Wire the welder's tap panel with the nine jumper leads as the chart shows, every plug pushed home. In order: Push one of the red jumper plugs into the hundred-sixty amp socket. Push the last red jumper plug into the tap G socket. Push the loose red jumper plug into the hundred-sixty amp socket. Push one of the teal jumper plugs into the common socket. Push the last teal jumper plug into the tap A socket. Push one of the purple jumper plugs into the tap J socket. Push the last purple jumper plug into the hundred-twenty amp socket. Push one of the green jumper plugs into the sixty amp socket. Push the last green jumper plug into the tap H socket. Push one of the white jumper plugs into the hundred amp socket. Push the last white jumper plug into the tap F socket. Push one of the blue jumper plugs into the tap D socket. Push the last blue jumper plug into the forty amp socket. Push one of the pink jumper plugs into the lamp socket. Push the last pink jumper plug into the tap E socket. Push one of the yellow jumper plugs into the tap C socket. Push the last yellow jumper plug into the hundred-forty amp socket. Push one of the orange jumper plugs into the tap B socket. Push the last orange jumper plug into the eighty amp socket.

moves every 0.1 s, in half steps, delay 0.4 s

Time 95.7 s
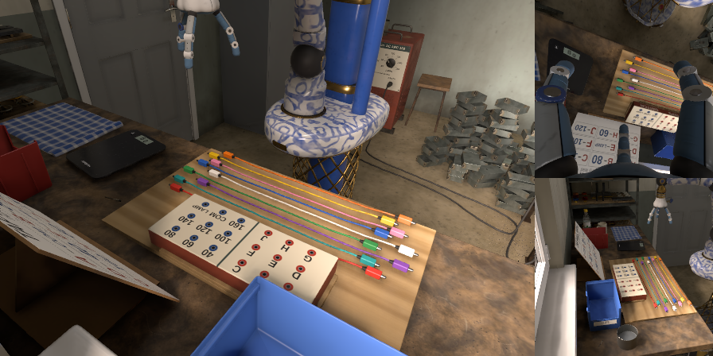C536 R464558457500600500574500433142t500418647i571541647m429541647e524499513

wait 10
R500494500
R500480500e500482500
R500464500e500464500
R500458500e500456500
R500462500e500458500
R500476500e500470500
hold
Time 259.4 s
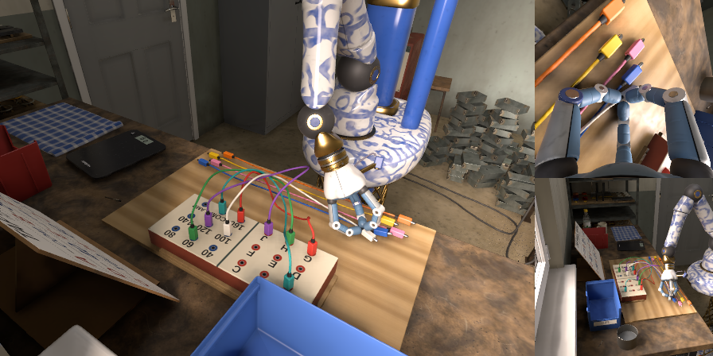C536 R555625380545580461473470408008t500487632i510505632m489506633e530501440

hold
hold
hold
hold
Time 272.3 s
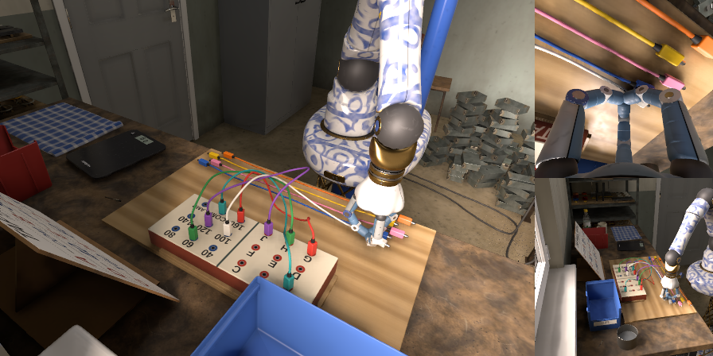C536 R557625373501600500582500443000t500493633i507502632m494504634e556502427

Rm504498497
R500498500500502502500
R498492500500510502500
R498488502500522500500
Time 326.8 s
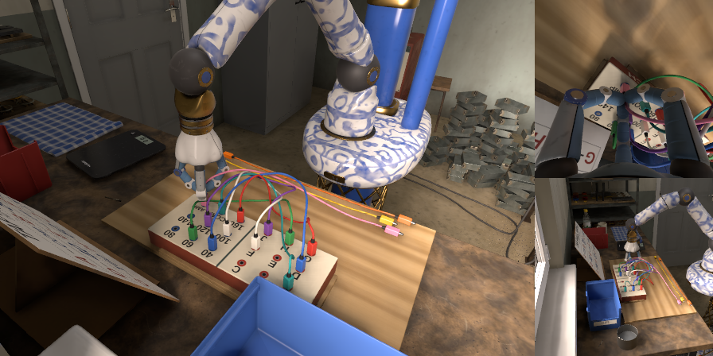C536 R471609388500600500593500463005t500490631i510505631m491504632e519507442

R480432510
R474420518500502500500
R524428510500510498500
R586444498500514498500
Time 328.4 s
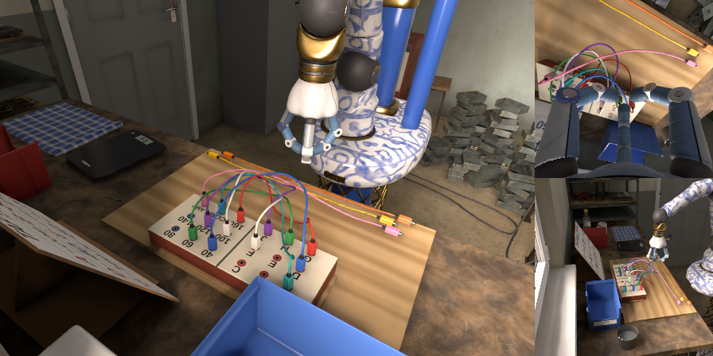C536 R532586385499600500576501435017t500484633i515509633m486508632e552489456

R586568492500512498500
R562568494498508498500
R534560496498504498500
R514546500
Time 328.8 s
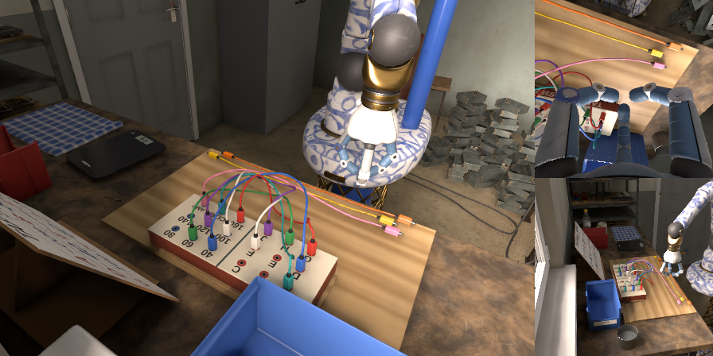C536 R555597383499600500568501427017t500484633i515509633m486508632e555490450

R504528500
R500512500
hold
hold
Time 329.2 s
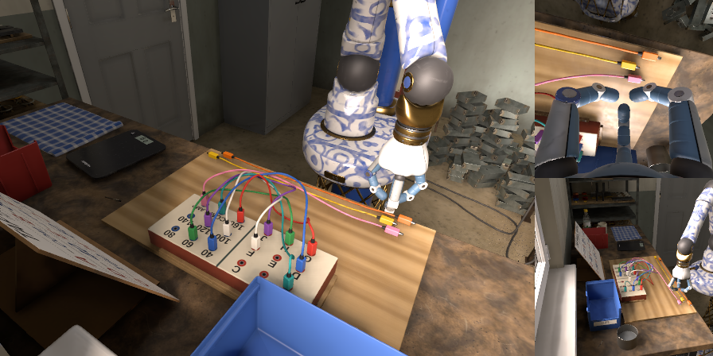C536 R566611382500600501564501423017t500484633i515509633m486508632e555494441

R500500500
hold
hold
R492518504t500503500i498498500m502499500
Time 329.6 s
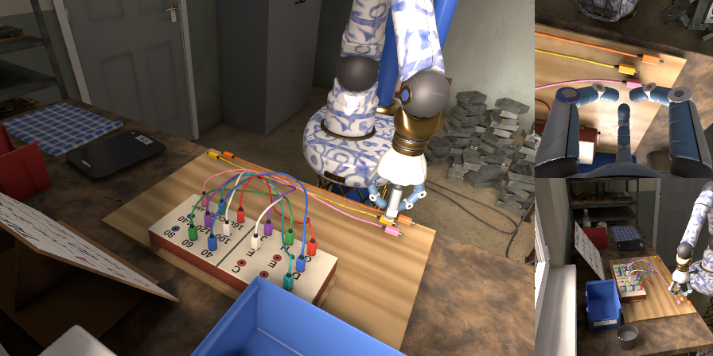C536 R567614382500600500565500424017t500484633i515509633m486508632e555494440

R486534508t500505500i496497500m504497500
R488538506t500505500
R496534502t500505500i495498500m504497500
R500528500t500505500i495498500m504498500
R500522500t500505500i495498500m504498500
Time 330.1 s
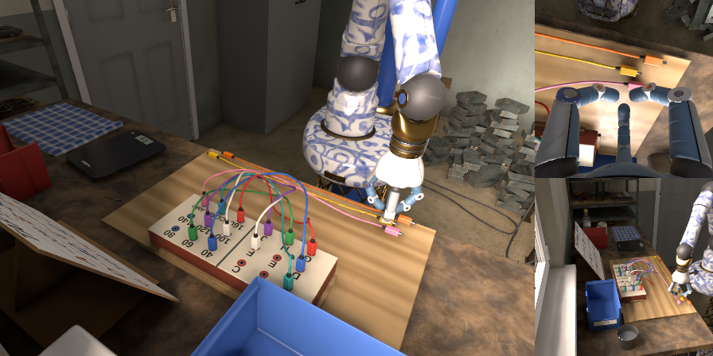C536 R565617383500600500565500424014t500486633i513507633m487508633e554495438

R502512500t500505500i495497500m505498500
R506506496i496497500m505498500
R512504484t500502499i498499499m502499499
R514502472t500504497i497499498m504498497
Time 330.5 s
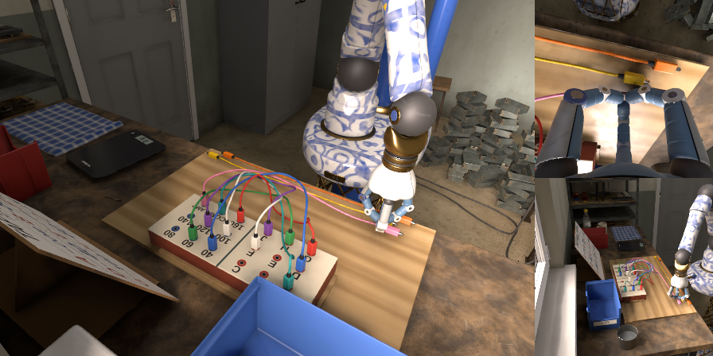C536 R565624383500600500565500424002t500492633i508505633m492505633e554498434

R516504464i496500498
R516504466500498502500m504498497
R516504466t500504498
R516504466i497500498
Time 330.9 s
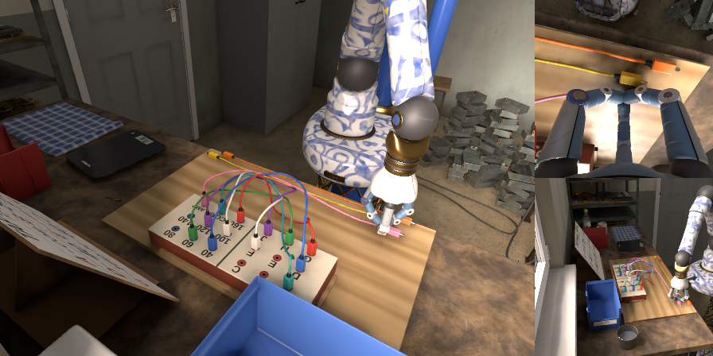C536 R567624380501600500565500424000t500493634i507503632m493504634e554499432

R518504464t500504498
R516502468t500503498i497501499
R510502480
hold
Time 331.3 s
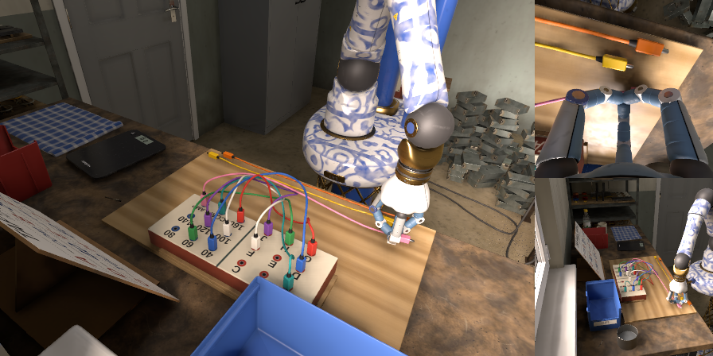C536 R570624374500600500565500424000t500493633i507502632m493504633e555502427

Ri497501499
hold
R502500498500502500500t500502498
R502486498500504498500t500499499i500503500m501499498
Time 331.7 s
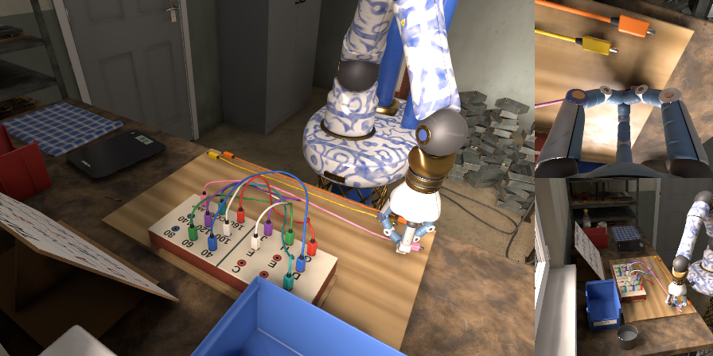C536 R571624370500600500565500424000t500492633i507502632m494504633e556504425

R502470498498508494500t500493499i505506500m496502499
R500468502496518486500t500490500i508506501m493504500
R498474502494530478500m493504500
R498480502492538474500
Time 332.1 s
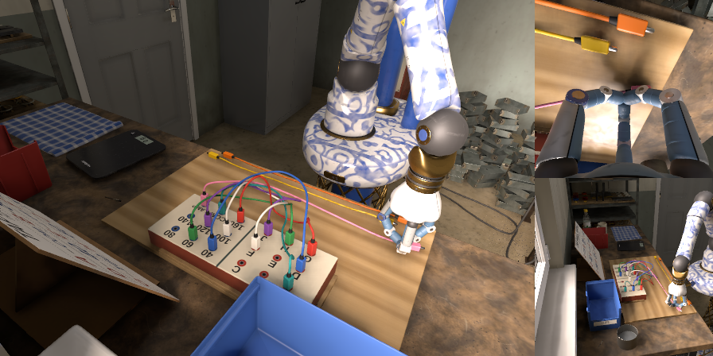C536 R572623369501600500564500423000t500492633i507503632m494504633e556503425

R498486504492542470500t500499500
R498488504492542468500i501500500
R498492504492542468500
R500494504492542468500t500501500i500499500
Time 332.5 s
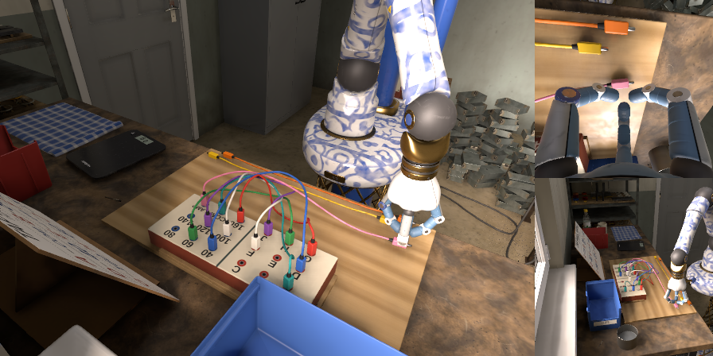C536 R572617369514599494546488412017t500483633i514509633m487508632e551499432

R500494504492542468500
R498494504492538472500
R498496504494532476500
R500498504496522482500
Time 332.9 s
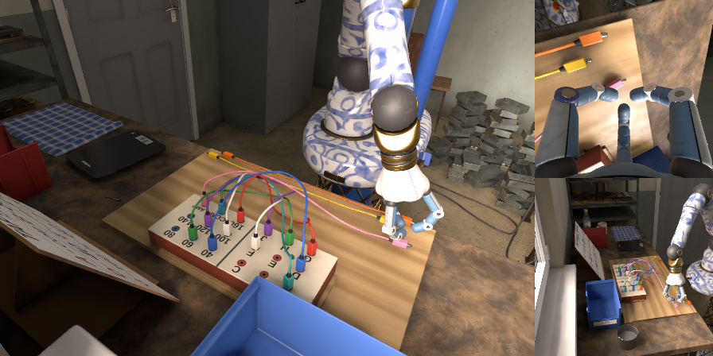C536 R573615370533593481512476404018t500483633i515509633m486508632e543498438

R500500502496516488500
R500500500498510492500
hold
hold
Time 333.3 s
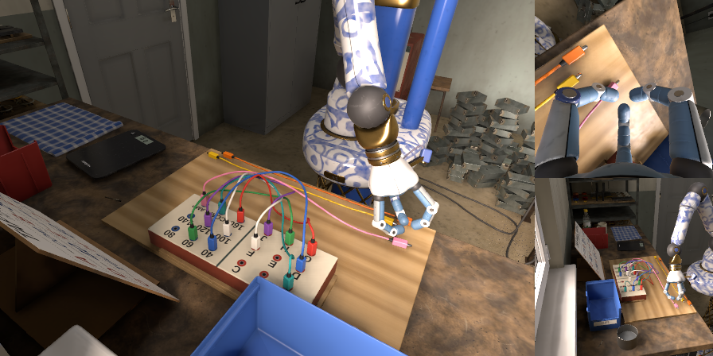C536 R573614370543584467482473406017t500483633i515509633m486508632e533499442

hold
hold
R496498504498494498500
R490498506498486498500
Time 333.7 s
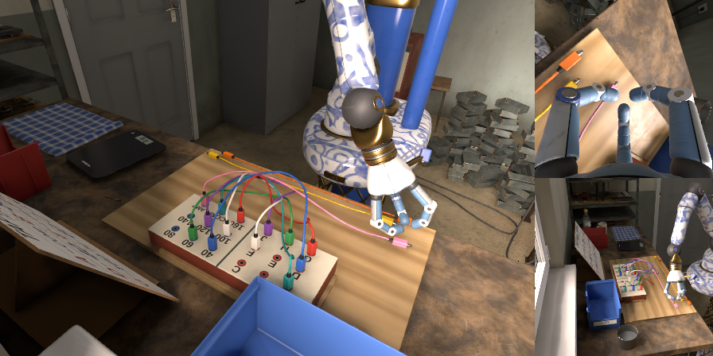C536 R573614370544583466479473406017t500483633i515509633m486508632e531500443

R484500508498478498500
R482500508498472496500
R480500508498470494500
R480500508498472496500
R486500508500478498500
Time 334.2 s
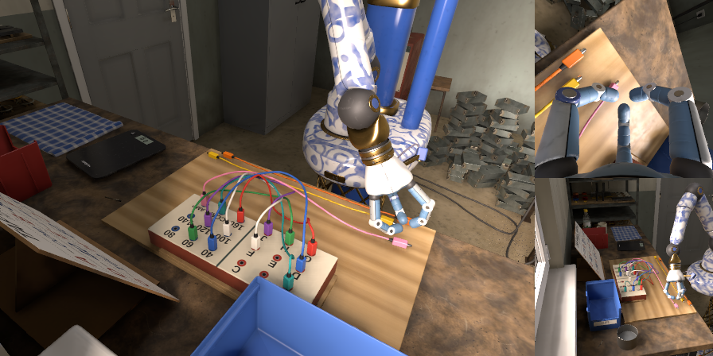C536 R571613371547582468485472405017t500483633i515509633m486508632e527501444

R490500504500486498500
R494500502500492498500
R498500500500496500500
R500500500500498500500
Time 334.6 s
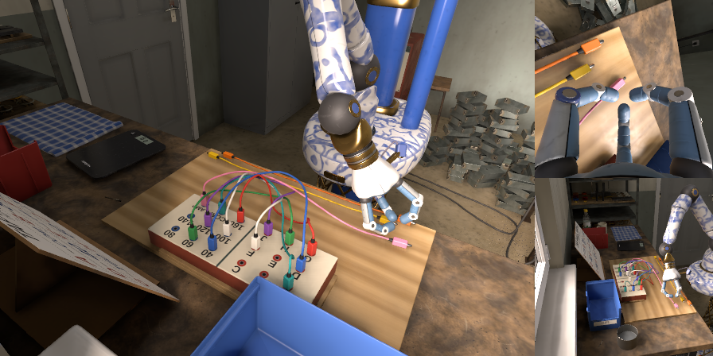C536 R567613373555580477504470405017t500483633i515509633m486508632e522504443

hold
hold
R510520496
R516538494500498500500
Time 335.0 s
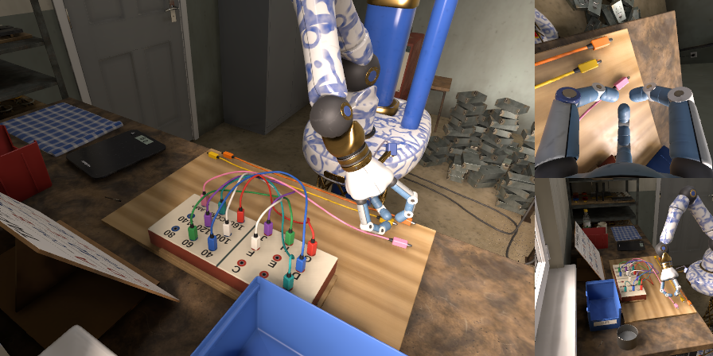C536 R566614374557580480510470405017t500483633i515509633m486508632e521505442

R514542494
R510534496
R506526498
R500518500
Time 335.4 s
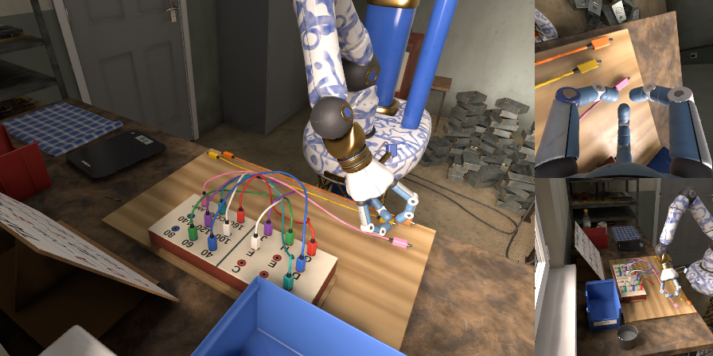C536 R568617373557580481510470405017t500483633i515509633m486508632e520508439

R498512500
R500508500
R500506500
hold
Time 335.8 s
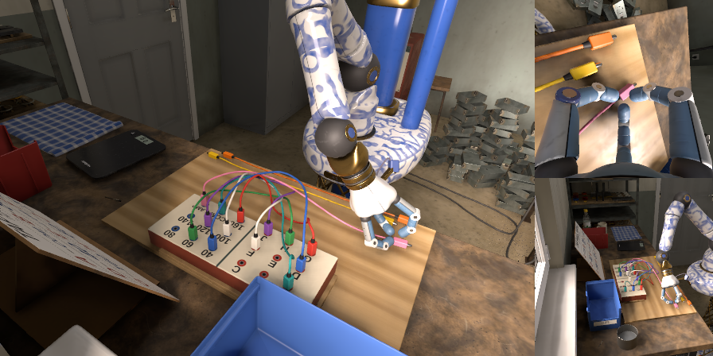C536 R569624372557580481511470405017t500483633i515509633m486508632e517512435

hold
Rt500504501i495497500m503497501
hold
Rt500505500
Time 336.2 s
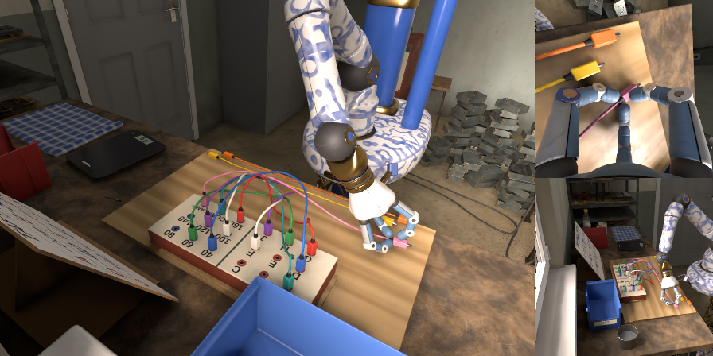C536 R569625372557580481510470405017t500484632i515509633m486509632e517512435

Rt500505499i499500499m504496499
Rt500505500i499500500m505496500
Rt500499500
Rt500502498i496498498m503497497
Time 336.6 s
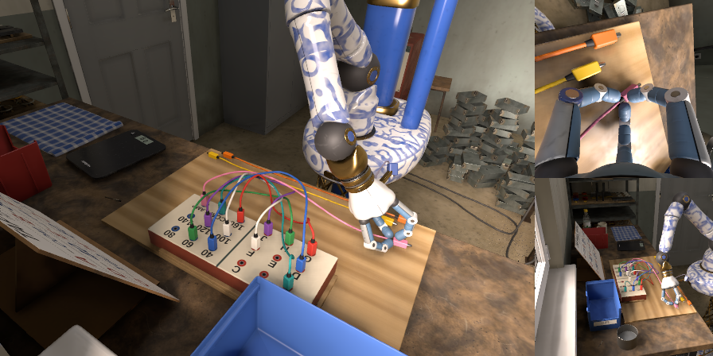C536 R569625373557580481510470405011t500488633i512506633m489507633e517512435

Rt500504497i493497496m505495495
hold
hold
R502500500
R502496500
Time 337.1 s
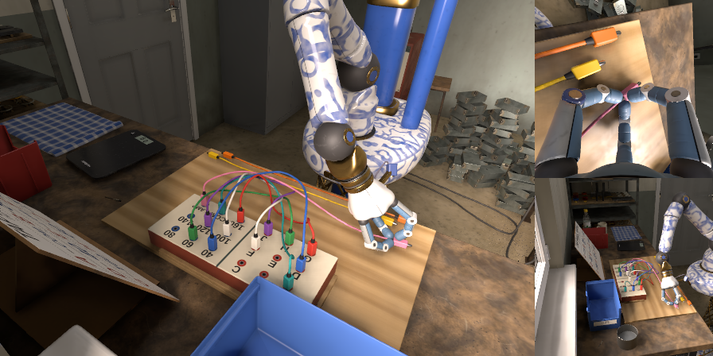C536 R569625372557580481510470405008t500489633i512506632m491506633e517512435

R502488500
R502480500t500504497i497498499m505497496
R500476500t500504497m506496496
R500476500t500504498m505497497
R500484500t500504498m505496496
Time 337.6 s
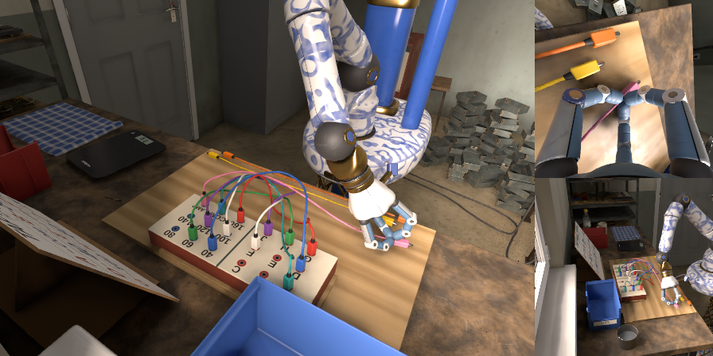C536 R569624372557580481510470405003t500490633i507504630m491506633e517512435

Rt500505497i497499499m506495495
Rt500505496i497498498m507494494
hold
R500498500
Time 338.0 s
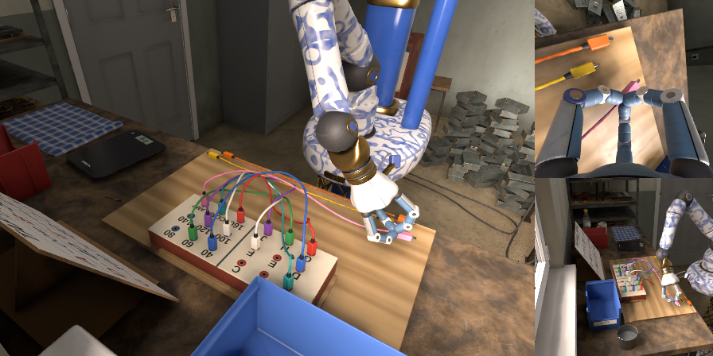C536 R569619372557580481511470405002t500491633i506504630m492506633e519509438

R500490500
R500480500
R496462500500500502500
R490444496502502504500
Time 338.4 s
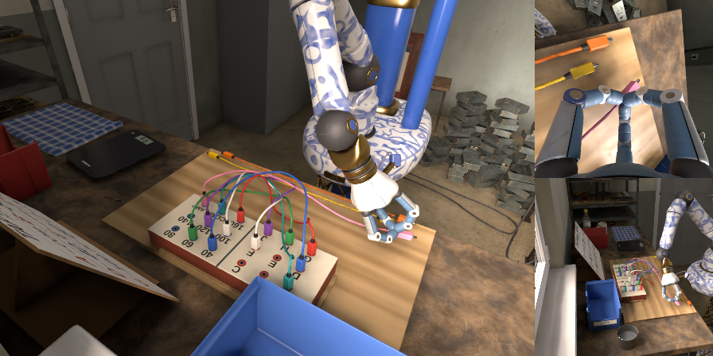C536 R569619372557580481511470405002t500491632i506504630m492506633e519509438

R474428492506508508500
R456418488510512514500t500506496i496498498m508494494
R440412484512516520500t500507496i495497497m509493493
R428412480514518524500t500508495i494497496m510493492
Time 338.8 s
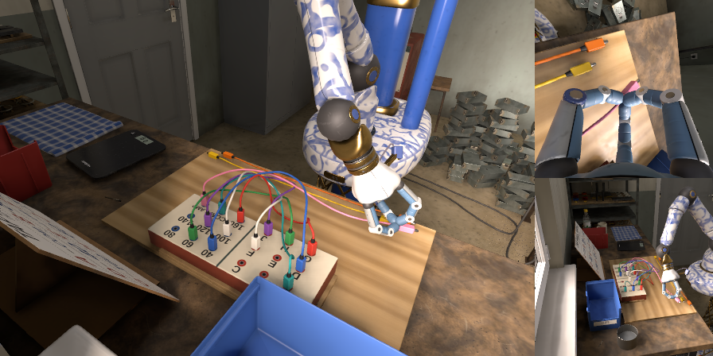C536 R568611372556581481510471405002t500491632i506503630m492506633e524503442

R412426478516520524500
R400444474516520524500i494496496
R390464472514518524500m510492492
R386480472514518524500
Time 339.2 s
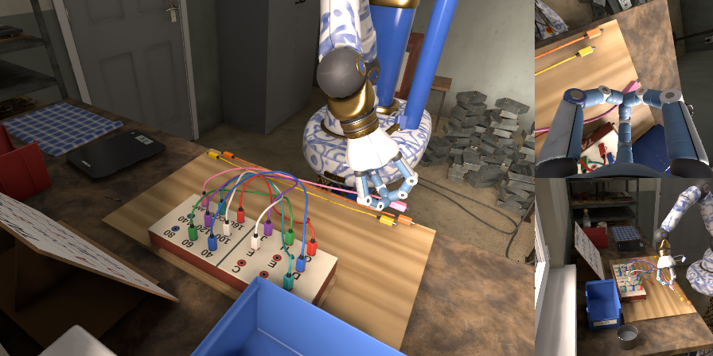C536 R553590368539590483501481402001t500491632i506504630m492506633e538494449

R384492470514518524500
R386504470514516524500
R396528472518514528500
R410552476522512532500
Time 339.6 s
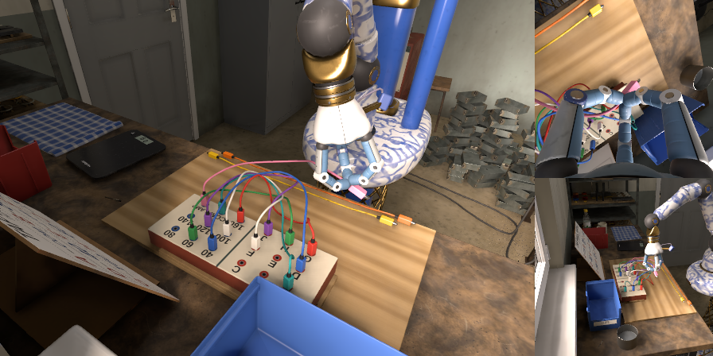C536 R532584363523596488491490401001t500491633i505503630m492506633e536496445

R444572482522508532500
R478580490520504530500
R496566496516500522500
R500548498510500516500
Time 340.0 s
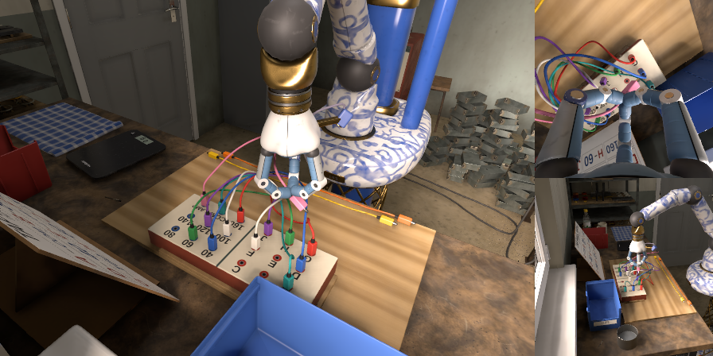C536 R509589357504600500481500402001t500491633i505503630m492506633e531505433

R500530500506500510500t500507495i495497496m509493492
R502514502t500506496i497498497m508494494
hold
hold
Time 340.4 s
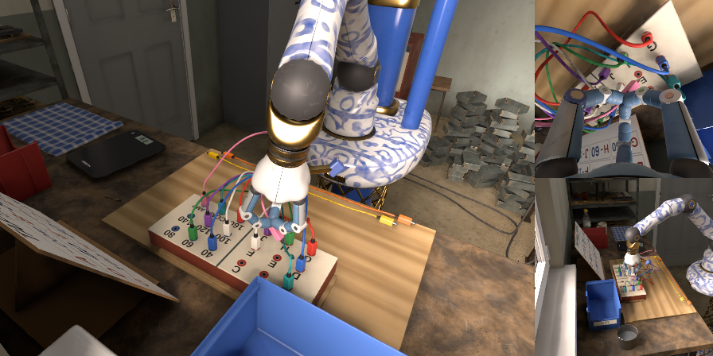C536 R505603356488599512479509403001t500491633i505503630m492506633e533512423

hold
hold
hold
hold
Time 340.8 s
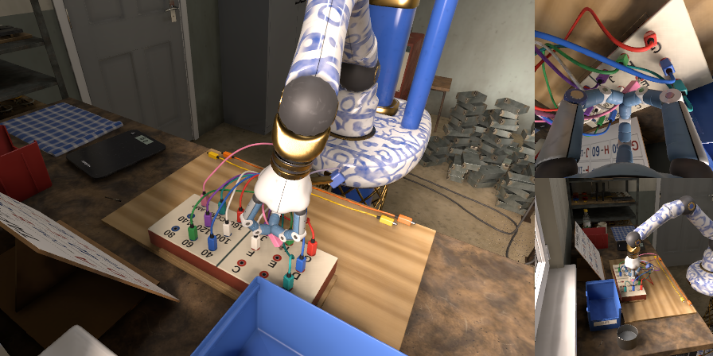C536 R506605356486598513479510403001t500491633i506504630m493506633e533512422

hold
R498508498502500504500
R496514498504500508500
R494516496
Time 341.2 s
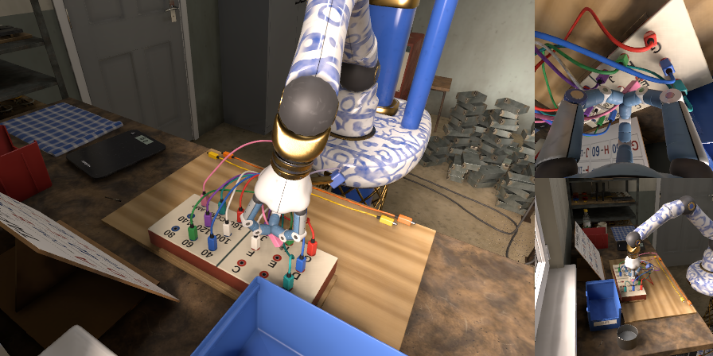C536 R506605356486598513479510403001t500492633i506504630m493506633e533512422

R490516498
R490514498
R494510498t500505497i498498499m506494495
R500502496498500498500t500504498i499499500m505495496
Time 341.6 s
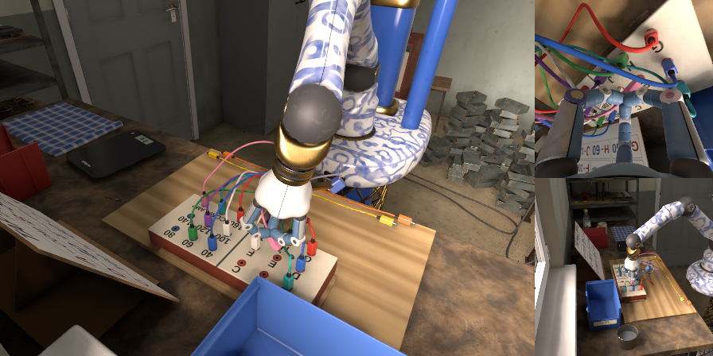C536 R505607356483597515478511403001t500492633i506504630m493506633e534514420

R506498494494500494500t500505497i498499499m506494495
R510496492490500488500t500506496i496498498m507494494
R514496492490498486500i495497497m508493494
R516498490490498486500t500507495i495497496m509493492
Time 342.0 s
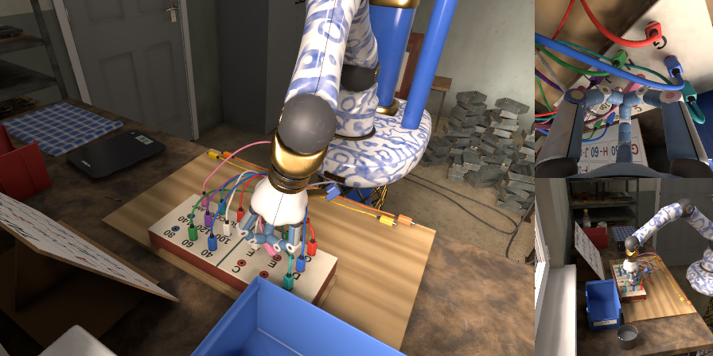C536 R504609355483598514478510403001t500491633i506503630m493506633e533515419

R518500488488500486500t500508494i494496495m510492491
R516502490488500488500m511492491
R514504492492500488500i494496495
R510504492494500492500
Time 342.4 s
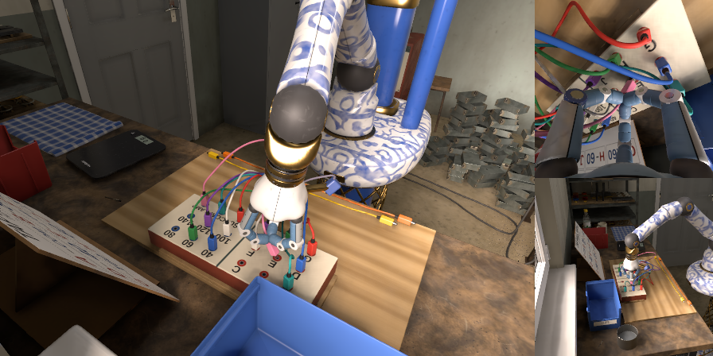C536 R506608354492599507480505402001t500491633i505503631m492506633e531514422

R506506496
hold
R502506500500500498500
hold
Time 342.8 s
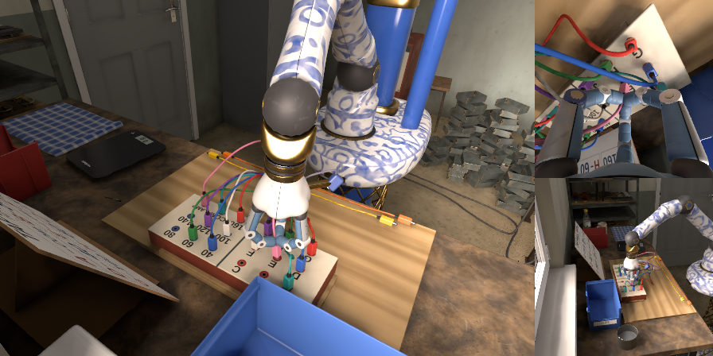C536 R508608352499600500480500402001t500491632i506503630m492506633e529513424

hold
R504510500
R506514502
R504518502
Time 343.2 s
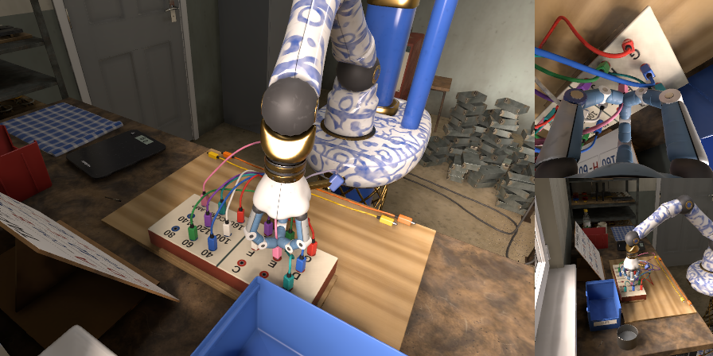C536 R509608352499600500479500402001t500491632i506503631m492506633e529513424

R502520500
R502524500
R502520500
hold
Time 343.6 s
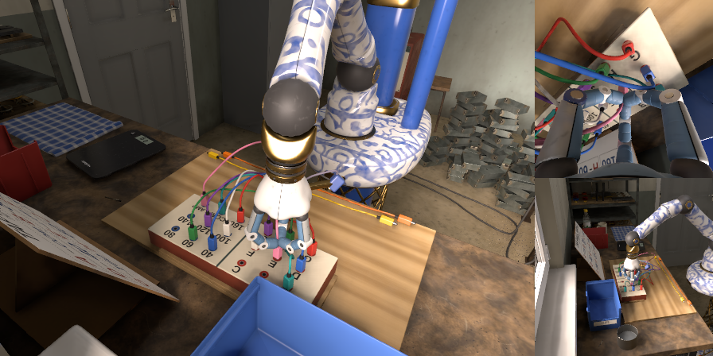C536 R509609352499600500479500402001t500491632i506503630m492507633e529513424

R502520500
hold
hold
R502510500t500507497i495497497m510492493
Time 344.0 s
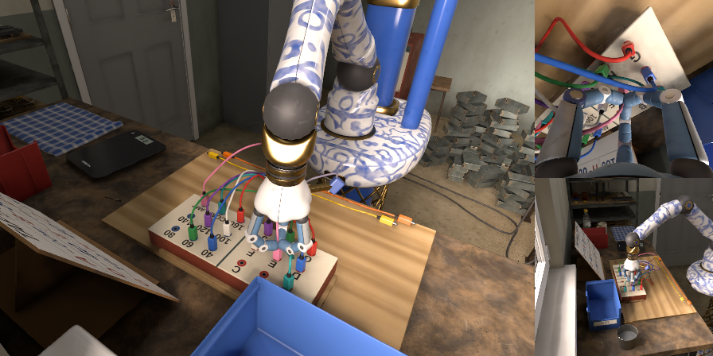C536 R509610352499600499479499402002t500491631i506504630m492507632e529513424

R502500500t500501499i500500499m503496497
R502498500t500495500i506503502m496500499
R502498500t500492501i508505503m494502500
R500494500t500492501i508504503m493502500
R500486500t500496501i507503503
R502476500i505502501m498501500
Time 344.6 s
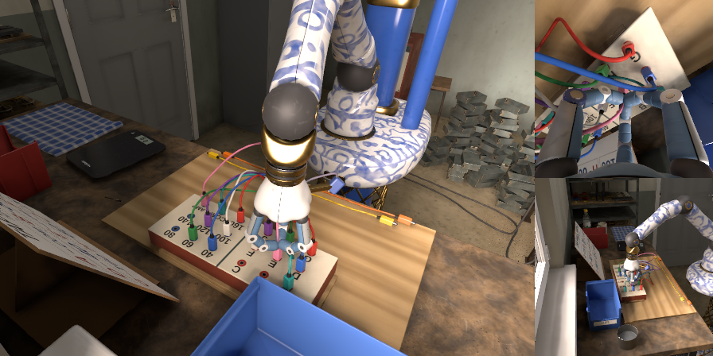C536 R509609352500600500479500402003t500490632i506504630m491506632e529513424

R504466498i504502501
R514452488
R526442476i499500500
R540438464
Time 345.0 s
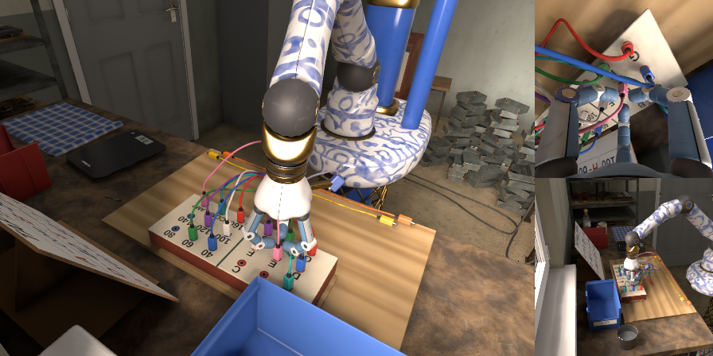C536 R509606352500600500480500402018t500483633i515508633m485508632e529512425

R544440460i498499499
R534442470
R518448484
R506460494
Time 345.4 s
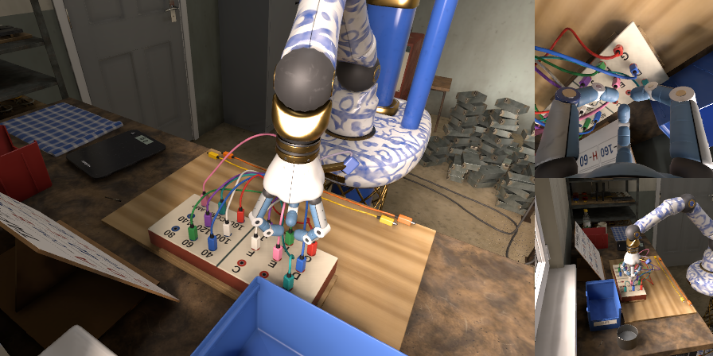C536 R515594347500600500480500402019t500483633i516509633m485509632e533511424

R502476498
R500490500
hold
hold
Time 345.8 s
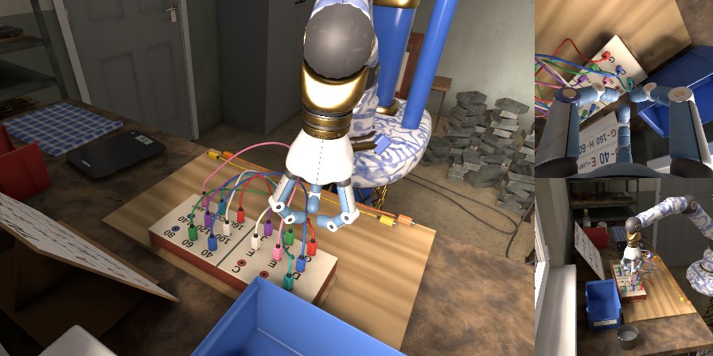C536 R520583343500600500479500402018t500483633i515509632m485509632e536511422

R502498502
R512494516496498496500
R526490530492496490500
R542486550490496484500
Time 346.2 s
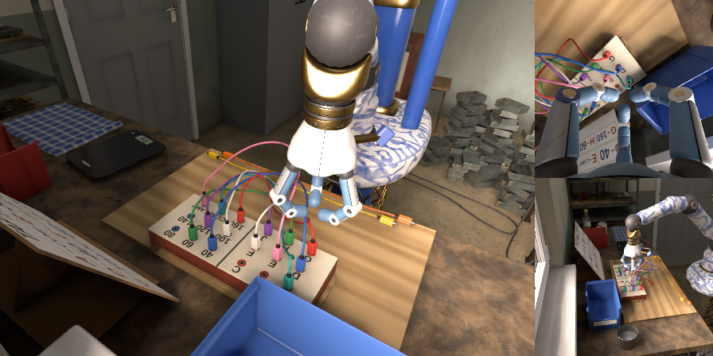C536 R520582343500600500480500402018t500483633i515509632m485509632e536511422

R556490564486494480500
R568500578482492476500
R574512586482492474500
R576528586482492472500
